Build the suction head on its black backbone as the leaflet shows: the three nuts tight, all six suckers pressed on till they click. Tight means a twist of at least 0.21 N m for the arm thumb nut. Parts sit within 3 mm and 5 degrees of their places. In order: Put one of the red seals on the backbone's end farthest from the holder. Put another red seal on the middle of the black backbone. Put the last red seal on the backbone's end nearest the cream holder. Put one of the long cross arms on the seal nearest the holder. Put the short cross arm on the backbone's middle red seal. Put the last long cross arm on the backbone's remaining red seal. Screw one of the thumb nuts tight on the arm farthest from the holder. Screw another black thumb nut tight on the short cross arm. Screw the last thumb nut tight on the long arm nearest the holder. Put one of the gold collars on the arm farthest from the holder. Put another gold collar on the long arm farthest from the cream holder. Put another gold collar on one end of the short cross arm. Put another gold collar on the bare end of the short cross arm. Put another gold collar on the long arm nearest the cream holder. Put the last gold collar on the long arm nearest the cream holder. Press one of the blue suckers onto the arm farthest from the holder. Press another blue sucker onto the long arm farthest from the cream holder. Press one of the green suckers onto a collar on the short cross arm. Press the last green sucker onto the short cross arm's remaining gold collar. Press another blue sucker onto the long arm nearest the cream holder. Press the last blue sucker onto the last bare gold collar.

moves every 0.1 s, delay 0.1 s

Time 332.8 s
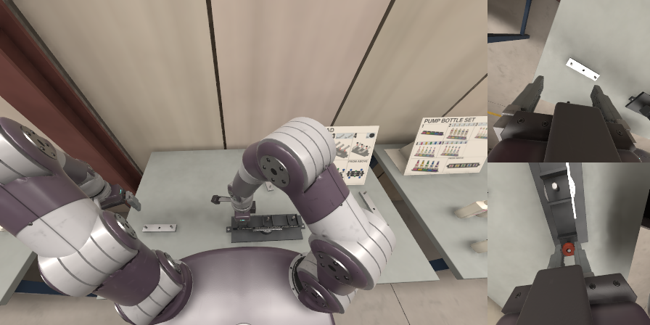C551 R498669316500600500504500400023e519549295 L393651317500600500594500534094e426541286

R501505499
R501505499
R501505499
R501505499
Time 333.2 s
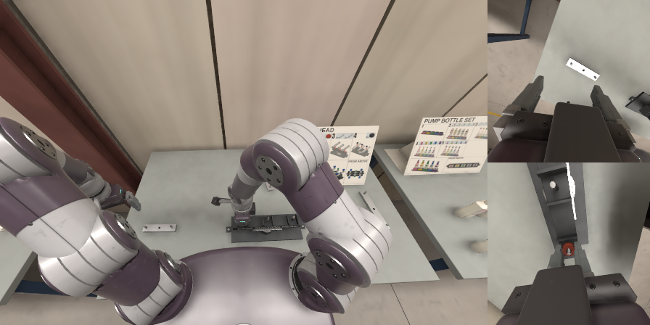C551 R498671316500600500504500400023e517551296 L393651317500600500594500534094e426541286

R501504500
R501505499
R501505499
R501505499
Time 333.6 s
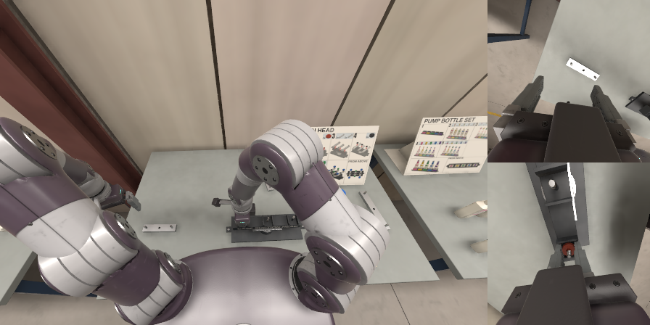C551 R498674316500600500504500400023e516552298 L393651317500600500594500534094e426541286

R501503500
hold
hold
hold
